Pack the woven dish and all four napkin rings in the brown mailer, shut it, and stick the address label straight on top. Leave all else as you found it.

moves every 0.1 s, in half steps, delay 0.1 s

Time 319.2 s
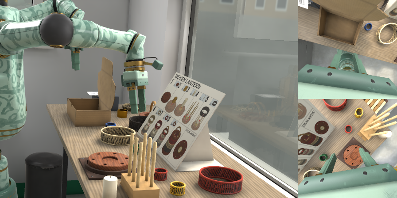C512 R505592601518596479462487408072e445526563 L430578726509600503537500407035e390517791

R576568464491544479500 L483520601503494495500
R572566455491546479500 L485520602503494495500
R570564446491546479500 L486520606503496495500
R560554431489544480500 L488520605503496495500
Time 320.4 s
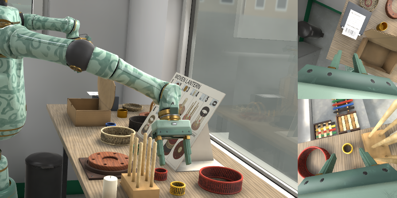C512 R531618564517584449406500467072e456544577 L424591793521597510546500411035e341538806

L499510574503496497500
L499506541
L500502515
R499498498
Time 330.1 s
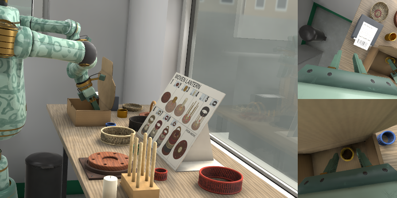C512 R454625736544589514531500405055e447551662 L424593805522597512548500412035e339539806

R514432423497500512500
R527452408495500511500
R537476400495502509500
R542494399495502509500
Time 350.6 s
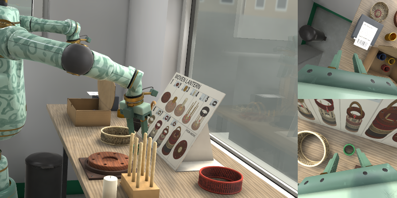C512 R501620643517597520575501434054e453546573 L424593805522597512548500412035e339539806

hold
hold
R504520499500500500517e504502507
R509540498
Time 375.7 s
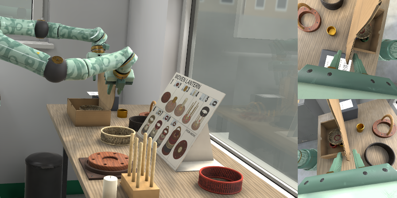C512 R471597716478574564595500532004e426565637 L450597781513590459405500468018e371545814

L500500500
hold
hold
R496498501501512498500 L495500496500486500500
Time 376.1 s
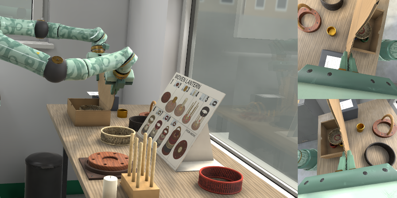C512 R471597716478574564595500532002e426565638 L450597781513590459405500469002e371545814

R492498500499526498500 L491500495500472500500
R486500498499540498500 L486500492500462500500e473484529
R484500499501548498500 L486500490500452500500
R483502501501552498500 L487500488502448501500
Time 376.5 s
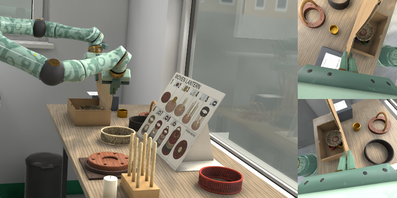C512 R469597715493574566599500511002e422568627 L449597780522590463414501449002e365542820

R482500503500554500500 L485500487499446502500
R480500505500556500500 L486500485499446502500
R479502506501554498500 L486500485500446500500
R481502507501552496500 L488500484501446498500
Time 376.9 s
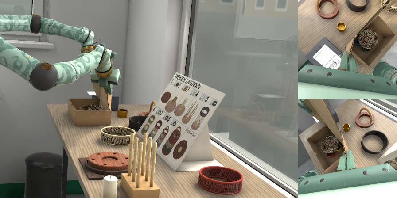C512 R466597715520574564596500470002e418569618 L446597777536590475441501419002e361538823

R481502509502552494500 L489502482501446496500
R481502509502554492500 L489502480500446494500
R480504511505552491500 L489502480500448492500e515474486
R480506513505552489500 L489504480501448490500
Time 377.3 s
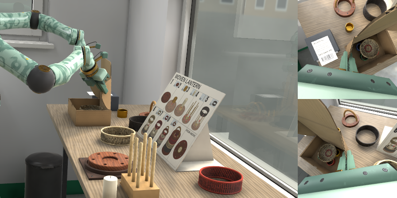C512 R461597717546571553576498436002e418573620 L443597774547588492478502402002e362532822

R480506513508550486500 L489506480501450488500
R480508513511550484500 L489506480501450484500
R480510511512546481500 L489510480500452479500
R477514508516538473500 L485514481502460471500
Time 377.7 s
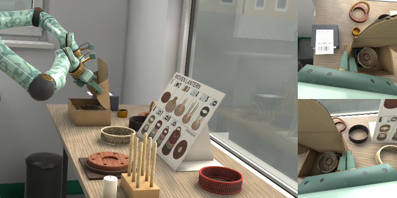C512 R457599719569563535547498412002e415584631 L441599770556582511516502401002e367531817

R474518503519530464500 L482518482504470464500
R473524498517518457500e465540500 L479524486510484457500
R474528497516508453500 L478528489513492454500
R480524496510500457500 L481524492514498460500e507572490
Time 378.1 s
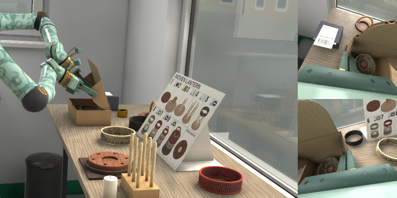C512 R452603719588538527528503404002e407593632 L437603766573563526535498406002e371540813

R485520496507498469500 L485520494511500470500e497574495
R492512498503500482500 L493510496507500483500e496548499
R496504501500500492500
hold
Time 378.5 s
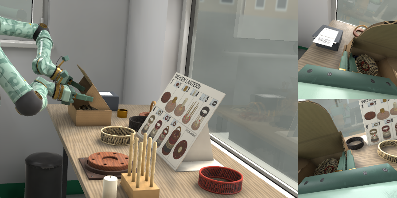C512 R449607718594519529529503404002e405595630 L435607766583547529535496406002e371550813

hold
L501498498504500501518
hold
L502498501502500501500
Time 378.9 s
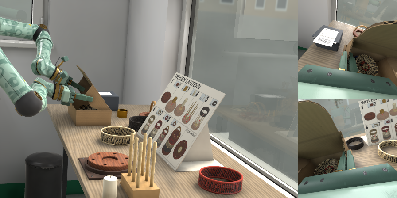C512 R449607719594519529529503404002e405595630 L435607765583547529535497406019e371550813

L502498501
hold
hold
L476486491500500500535e487520509
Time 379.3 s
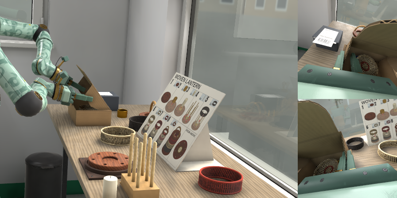C512 R449607719594519529529502404002e405595630 L435607765583547530535498406020e371550813

L453472482e482530513
L442464477501502502500
L446458472505506506500
L456446458511518514500
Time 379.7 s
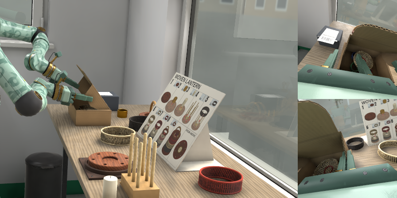C512 R449607719594519529530502404002e405595630 L424600761583548528532499405055e368554815

L468436445517532522500e519440491
L475428434521540529500e526412483
L477422429524542532500
L480418427523544534500
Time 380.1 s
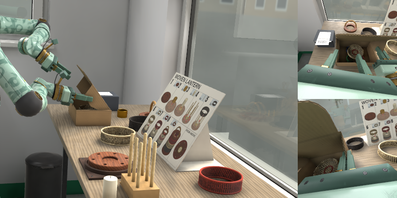C512 R449607719594519529529502404002e405595630 L419588750579559516510514401055e372544813

L482418426523546534500
L488418426523546534500
L499420425523546534500
L518426426521546533500
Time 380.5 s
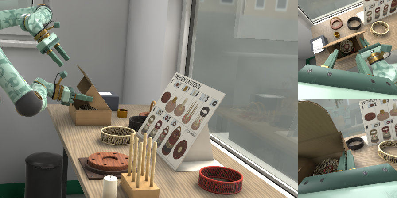C512 R449607719594519529529502404002e405595630 L416569733564577503468530410055e376522803

Re498500499 L539436432521546533500e527478443
L567466455521544533500e535512444
L588498476523544534500e535534446
L596524499524546532500e535550446
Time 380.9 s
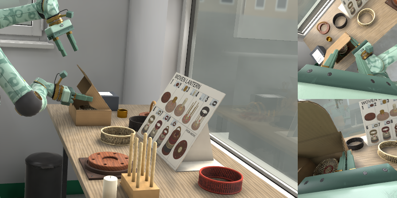C512 R449607719594519529529502404002e405595630 L429561722543590499434530431055e383522791

L592540512523546530500
R500500500 L582552520521542529500
L573552519519538527500
L552552515516528517500
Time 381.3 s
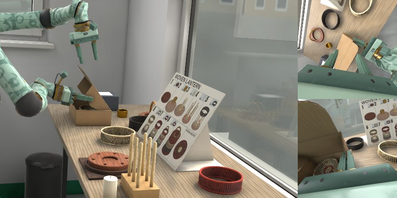C512 R450607719594519529529502404002e405595630 L447570725521598502410520460055e389532778

L530548511510518509500
L503540505505508504500
L482530497
L473528492
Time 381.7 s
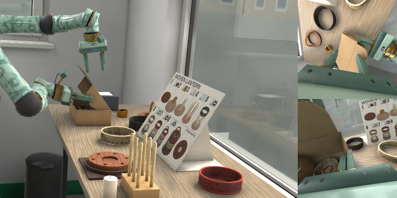C512 R450607719594519529529502404002e405595630 L449579726516599505407517469055e390537774

L475532493
L479536494
L481540494
L487542496
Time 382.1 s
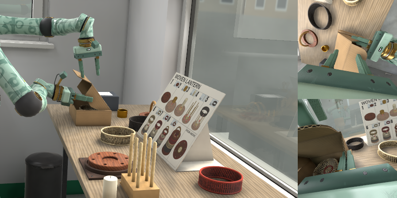C512 R449607719594518529529502404002e405595630 L445585725517598505407517468055e389540777

L490542497
L494528498
hold
hold
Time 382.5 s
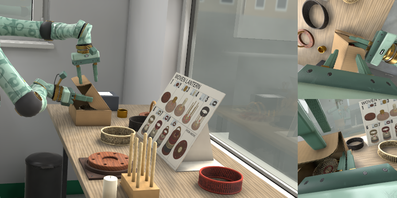C512 R449607719594518529529502404002e405595630 L444590724517598505407517468055e389543778

hold
R500496500499500502510
hold
R500498500
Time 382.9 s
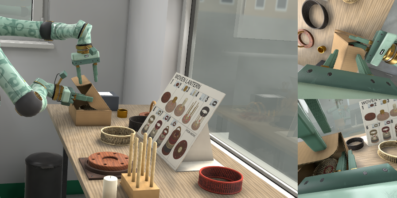C512 R449606719594519529530502404012e405595630 L444590724516599505407517468055e389543778

hold
hold
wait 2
R473494492
R446488484e478514489
